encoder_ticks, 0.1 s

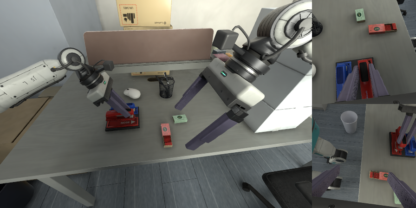R joints 101 57 -79 120 -62 76 -24, 366 -104 188, -1 51 -86, 100 -1 -1, 125. L joints 80 36 -73 84 -81 79 -41, 535 89 80, 3 -47 -88, -100 -5 0, 26. Torso joints 222. Base. Head -5 41. Camera 154 -7 449, 75 -6 -66, -8 -100 0
3194,2697,1146,3418,1343,2914,1780,125,2958,2462,1221,3008,1128,2944,1579,26,222,0,0,2048,1997,2519

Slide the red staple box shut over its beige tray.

3135,2637,1094,3358,1249,2877,1746,125,2957,2462,1220,3008,1127,2943,1578,24,224,0,0,2048,1997,2518
